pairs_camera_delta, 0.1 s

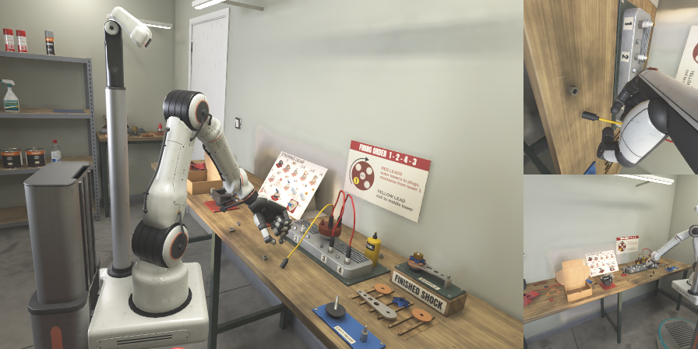R 65 262 1264, 39 82 -41, 59 12 80, 16, tips 24 40 155, 24 94 156, 9 61 105, -14 57 93, -30 56 85. Base. Camera 681, 8 -96 -27

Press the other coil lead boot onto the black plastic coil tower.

position x=-4 y=+7 z=+0 rotation rx=+0.2 ry=-0.1 rz=+0.2 grip=+1 thumb thumb_x=+0 thumb_y=+0 thumb_z=+0 index index_x=+0 index_y=+0 index_z=+0 middle middle_x=+0 middle_y=+0 middle_z=+0 ring ring_x=+0 ring_y=+0 ring_z=-1 little little_x=-1 little_y=+0 little_z=+0 | base forward=+0 left=+0 turn_left=+0.0
